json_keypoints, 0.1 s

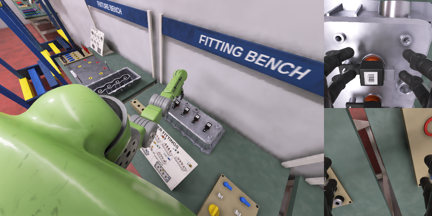R 147 -494 168, 0 0 -100, 42 91 0, 126, tips 18 -74 147, 18 74 147, -18 74 147, -18 -74 147. L 647 324 105, 0 0 -100, 99 -12 0, 67, tips 18 42 146, 18 -42 147, -18 -41 146, -18 41 146. Base. Head 38 53. Camera 92 46 806, 47 37 -80, 61 -79 0
{"right": {"points": [147.3, -493.0, 287.6, 116.3, -559.7, 167.8, 178.3, -427.4, 167.3], "thumb": [18.4, -73.8, 146.7], "index": [18.4, 73.7, 146.7], "middle": [-18.4, 73.7, 146.7], "ring": [-18.4, -73.7, 146.7]}, "left": {"points": [646.7, 324.2, 224.8, 690.1, 318.8, 104.8, 603.5, 329.5, 104.7], "thumb": [18.4, 41.7, 146.2], "index": [18.4, -41.6, 146.6], "middle": [-18.4, -41.3, 146.4], "ring": [-18.4, 41.0, 146.4]}, "base": [0.0, 0.0, 0.000], "head": [0.662, 0.925]}

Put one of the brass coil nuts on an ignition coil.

{"right": {"points": [147.0, -493.1, 287.5, 116.1, -559.7, 167.8, 178.1, -427.4, 167.3], "index": [18.4, 73.6, 146.7], "middle": [-18.4, 73.6, 146.7]}, "left": {"points": [645.8, 323.9, 241.1, 689.3, 318.3, 121.1, 602.2, 329.2, 121.1], "thumb": [18.4, 41.4, 146.2], "index": [18.4, -41.4, 146.6], "middle": [-18.4, -41.7, 146.4], "ring": [-18.4, 41.4, 146.4]}, "head": [0.659, 0.924]}
